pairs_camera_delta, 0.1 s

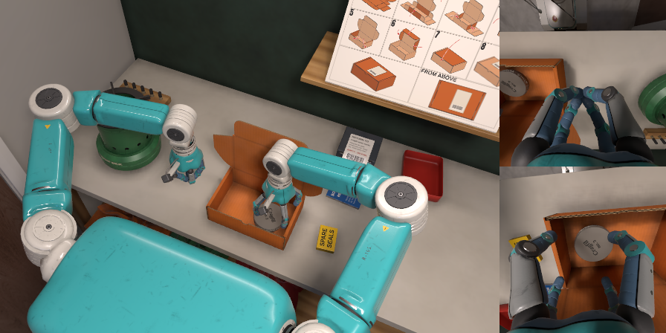R 74 110 1146, 0 61 79, -28 -76 58, 96, tips 0 -55 124, 54 0 124, 0 55 124, -54 0 124. L -162 29 1147, -1 60 80, -94 27 -21, 5, tips 0 9 122, 6 0 122, 0 -9 122, -6 0 122. Base. Camera 1945, 1 -60 -80

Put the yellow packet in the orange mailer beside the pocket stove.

R: position x=+43 y=+26 z=-23 rotation rx=-0.4 ry=+5.0 rz=+6.4 grip=-5 thumb thumb_x=+0 thumb_y=+1 thumb_z=+0 index index_x=-1 index_y=+0 index_z=+0 middle middle_x=+0 middle_y=-1 middle_z=+0 ring ring_x=+1 ring_y=+0 ring_z=+0 | L: position x=+1 y=+0 z=+0 rotation rx=+0.0 ry=+0.0 rz=+0.1 grip=-5 thumb thumb_x=+0 thumb_y=-2 thumb_z=-1 index index_x=-3 index_y=+0 index_z=-1 middle middle_x=+0 middle_y=+3 middle_z=-2 ring ring_x=+3 ring_y=+0 ring_z=-1 | base forward=+0 left=+0 turn_left=+0.0
